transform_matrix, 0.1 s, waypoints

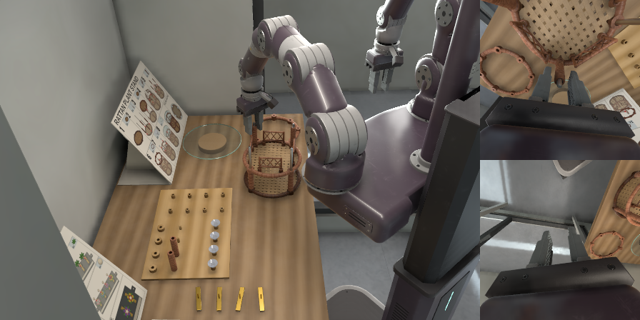R 292 -276 308, 1 0 -100, 34 94 0, 31. L 538 31 167, -1 0 -100, 5 100 0, 32. Base. Camera -406 760 1010, 63 -45 -63, -61 -79 -5
right matrix: -0.939 0.343 0.005 0.292 0.343 0.939 0.000 -0.276 -0.005 0.001 -1.000 0.308; gripper: 0.031
left matrix: -0.999 0.050 -0.005 0.538 0.050 0.999 -0.001 0.031 0.005 -0.001 -1.000 0.167; gripper: 0.032
base: 0.000 0.000 0.000

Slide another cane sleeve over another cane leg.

right matrix: -0.939 0.343 0.006 0.292 0.343 0.939 -0.001 -0.276 -0.006 0.001 -1.000 0.308
left matrix: -0.999 0.050 0.003 0.533 0.050 0.999 0.006 0.042 -0.003 0.006 -1.000 0.226
base: 0.000 0.000 -0.001
